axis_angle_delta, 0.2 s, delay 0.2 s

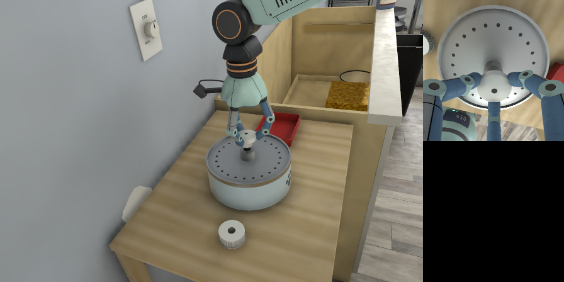R 471 5 983, 1 0 -100, -4 -100 0, 37, tips 0 -25 146, 23 15 146, -22 14 146. Base. Camera 186 500 1373, 51 -65 -57, -83 -54 -13

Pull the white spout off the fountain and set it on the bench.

position: -0.1 -0.1 0.7; gripper: 2.2; thumb: 0.0 3.3 -1.9; index: -3.9 -2.5 -3.1; middle: 3.8 -2.4 -3.0
base: 0.0 0.0 0.0
